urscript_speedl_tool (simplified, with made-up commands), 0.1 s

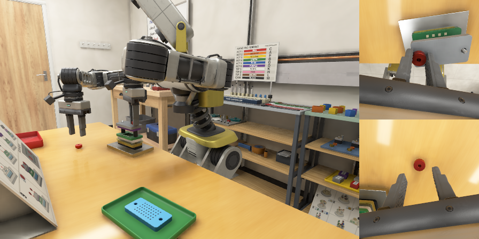R -389 225 788, 0 100 0, -92 0 39, 45. L -162 175 755, 0 100 0, -48 0 88, 22. Base. Camera 290, 0 22 98, 100 0 0

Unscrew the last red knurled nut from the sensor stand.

right: speedl(in_tool([0.000, 0.000, 0.000, 0.00, 0.00, 0.00]), a=5)
right: rq_move(152)
left: speedl(in_tool([0.003, 0.004, 0.000, 0.01, 0.01, -2.05]), a=5)
left: rq_move(255)
set_base([0.000, 0.000, 0.00])
